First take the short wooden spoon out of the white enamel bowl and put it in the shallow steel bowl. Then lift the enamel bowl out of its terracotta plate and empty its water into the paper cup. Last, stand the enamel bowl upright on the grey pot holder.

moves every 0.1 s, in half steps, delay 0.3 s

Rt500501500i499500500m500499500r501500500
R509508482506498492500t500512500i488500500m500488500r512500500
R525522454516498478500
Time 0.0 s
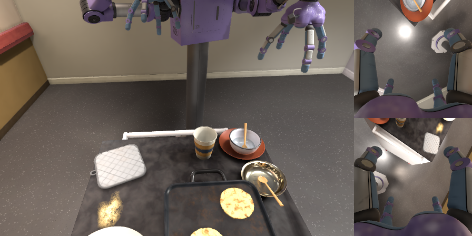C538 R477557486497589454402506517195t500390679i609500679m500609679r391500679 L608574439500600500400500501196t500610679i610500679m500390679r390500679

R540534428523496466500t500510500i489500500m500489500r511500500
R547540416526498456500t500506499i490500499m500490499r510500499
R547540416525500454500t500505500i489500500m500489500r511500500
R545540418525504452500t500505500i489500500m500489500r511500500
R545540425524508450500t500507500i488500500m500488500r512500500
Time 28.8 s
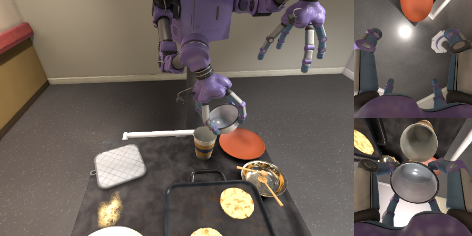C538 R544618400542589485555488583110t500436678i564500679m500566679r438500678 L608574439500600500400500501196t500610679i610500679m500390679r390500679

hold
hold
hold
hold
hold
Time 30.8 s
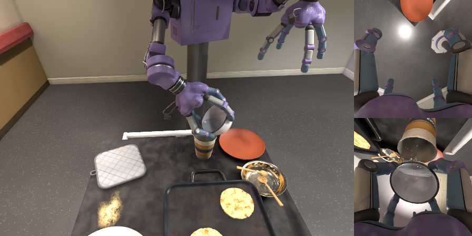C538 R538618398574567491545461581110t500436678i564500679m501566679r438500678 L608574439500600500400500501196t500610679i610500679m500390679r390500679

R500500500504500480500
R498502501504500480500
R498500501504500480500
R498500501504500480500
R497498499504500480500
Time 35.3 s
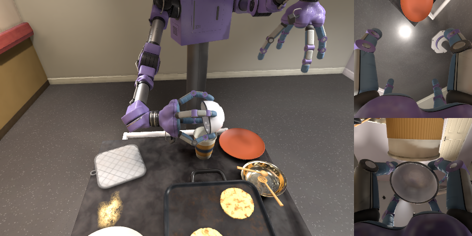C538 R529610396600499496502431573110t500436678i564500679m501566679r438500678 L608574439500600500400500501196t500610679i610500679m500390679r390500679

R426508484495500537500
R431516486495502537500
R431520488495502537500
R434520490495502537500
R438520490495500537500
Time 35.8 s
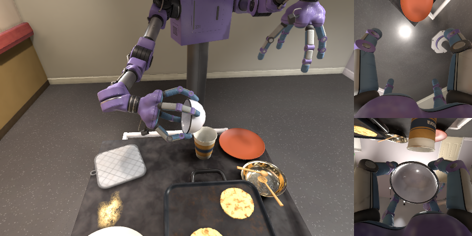C538 R511611393596528494522438576110t500436678i564500679m501566679r438500678 L609574439500600500400500501196t500610679i610500679m500390679r390500679

R440520490495500537500
R440522490495502537500
R443524491493502538500
R443522491493502538500
R443522491495502537500
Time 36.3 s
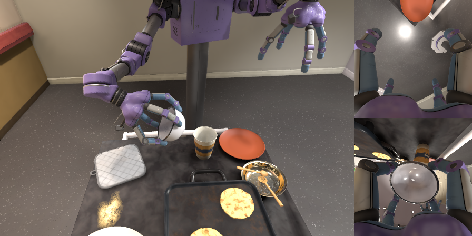C538 R492618390580560491543454578110t500436678i564500679m501566679r438500678 L608574439500600500400500501196t500610679i610500679m500390679r390500679

R443524491495502537500
R443526493495500537500
R443528493496500539500
R443530493494502540500
R443532493493502538500
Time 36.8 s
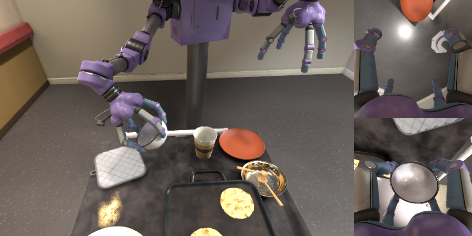C538 R478625388558580487555473579110t500436678i564500679m501566679r438500678 L608574439500600500400500501196t500610679i610500679m500390679r390500679

R441534494495502537500
R439536492495502537500
R439542492495502537500
R439546494495500537500
R450546495495500531500
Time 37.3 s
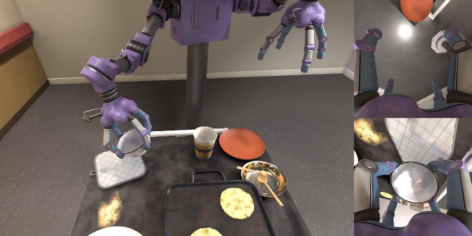C538 R461634386527595483561497579110t500436678i564500679m501566679r438500678 L608574439500600500400500501196t500610679i610500679m500390679r390500679

R461544498495500525500
R478536497495500518500
R491526499497500511500
R498512501
hold
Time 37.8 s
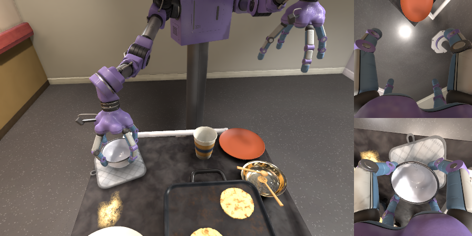C538 R447645384501598479559517579110t500436678i564500679m501566679r438500678 L608574439500600500400500501196t500610679i610500679m500390679r390500679

hold
hold
R500500500501502502500
hold
R502500499500500500500
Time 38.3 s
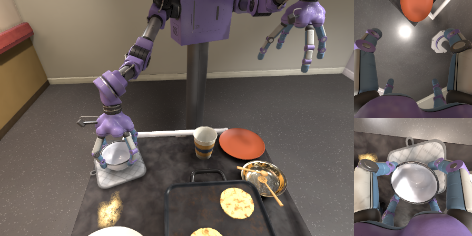C538 R446648384498597478558519579110t500436678i564500679m500566679r438500678 L608574439500600500400500501196t500610679i610500679m500390679r390500679

Rt500509499i487499498m499486498r511501498
Rt500502500i497500500m500497500r503500500
Rt500498500i502500500m500501500r499500500
Rt500497500i504500500m500503500r497500500
Rt500494500i506500500m500506500r492500500
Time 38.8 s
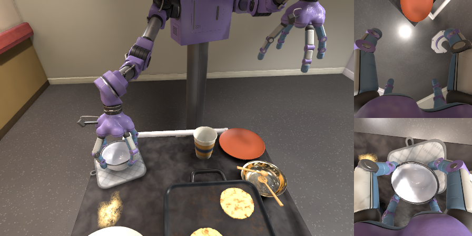C538 R446648384497597478559520579111t500436678i565500679m500566679r438500678 L608574439500600500400500501196t500610679i610500679m500390679r390500679

Rt500480500i518500500m500520500r478500500
Rt500479500i519500500m500520500r477500500
Rt500485500m500513500r484500500
Rt500495500
hold
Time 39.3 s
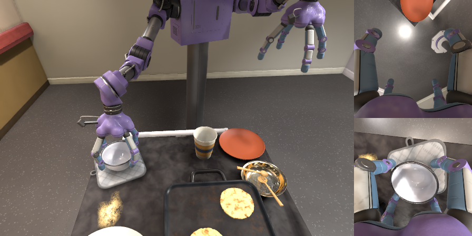C538 R446648384497597478559520579137t500422679i577501679m501579679r423500679 L608574439500600500400500501196t500610679i610500679m500390679r390500679

hold
hold
hold
hold
hold
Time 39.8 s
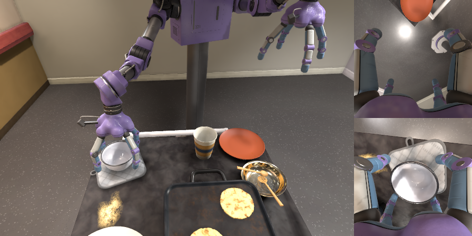C538 R446648384497597478559520579155t500413679i587501679m501587679r413500679 L608574439500600500400500501196t500610679i610500679m500390679r390500679

hold
R500496500
R500486500
R500472500
R500456500i500499500
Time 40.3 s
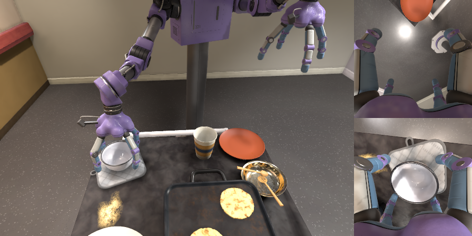C538 R446648384497598478559520579155t500413679i587501679m501587679r413500679 L608574439500600500400500501196t500610679i610500679m500390679r390500679

R500442500
R498428501
R498420501
R500426500
R502442499
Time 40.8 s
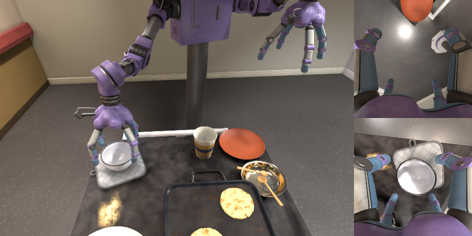C538 R446637384497597478559520579154t500413679i587500679m501587679r413500679 L608574439500600500400500501196t500610679i610500679m500390679r390500679

R502468499
hold
hold
hold
hold
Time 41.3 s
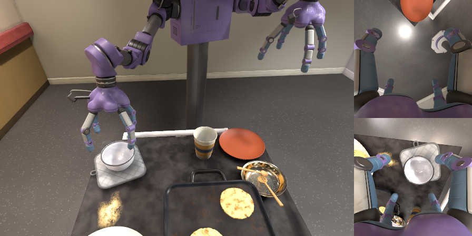C538 R446623384497597478559520579155t500413679i587500679m501587679r413500679 L608574439500600500400500501196t500610679i610500679m500390679r390500679

hold
hold
hold
hold
hold
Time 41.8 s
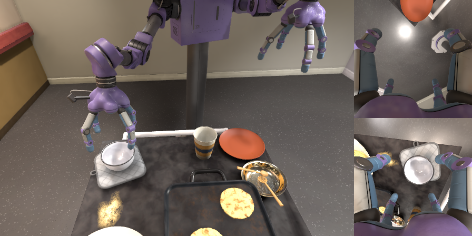C538 R446623384497597478559520579155t500413679i587500679m501587679r413500679 L608574439500600500400500501196t500610679i610500679m500390679r390500679

hold
hold
hold
hold
hold
